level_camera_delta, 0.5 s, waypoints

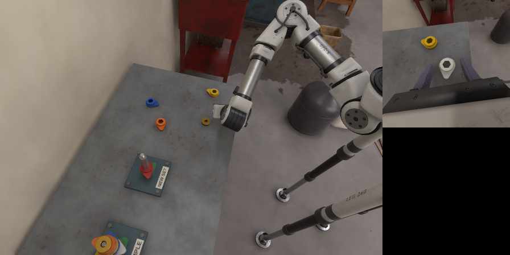R 167 713 563, 5 67 74, 100 0 -6, 65. Base. Camera 753, 3 84 54, 100 -4 0

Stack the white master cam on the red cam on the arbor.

R501521512500500500495 B500500500
